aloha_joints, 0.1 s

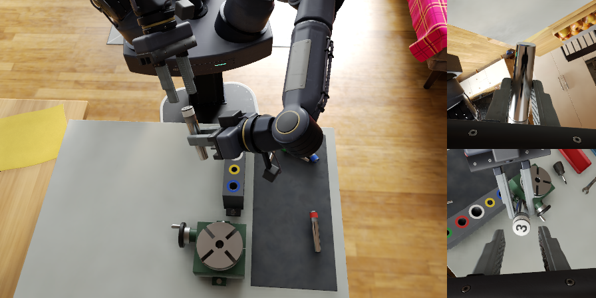R joints -38 14 -3 100 -39 43 3, 500 -37 294, 62 17 -77, 63 -70 35, 38. L joints -2 59 20 44 22 94 52, 563 -16 222, -38 -77 -51, 67 -61 41, 22. Torso joints 505. Camera 957 19 874, -48 2 -88, 12 99 -5
[-0.028, 1.034, 0.341, 0.773, 0.381, 1.640, 0.907, 0.20, -0.662, 0.238, -0.060, 1.750, -0.677, 0.753, 0.049, 0.35, 0.505]

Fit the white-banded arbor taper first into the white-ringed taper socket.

[-0.023, 1.040, 0.344, 0.768, 0.388, 1.647, 0.909, 0.00, -0.662, 0.239, -0.060, 1.750, -0.677, 0.753, 0.049, 0.35, 0.505]
